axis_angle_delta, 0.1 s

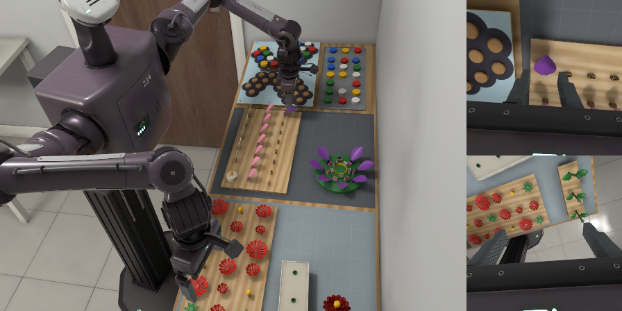R 441 -307 378, 0 0 -100, 0 -100 0, 110. L 321 554 87, 0 0 -100, 19 -98 0, 39. Base. Camera 756 -654 1191, -35 59 -73, 91 40 -11

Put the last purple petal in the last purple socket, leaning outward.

right position: 0.0 0.0 0.0; rotation: 0.75 -0.66 -0.10 0.1
left position: 0.0 0.0 -0.3
base: 0.0 0.0 0.0
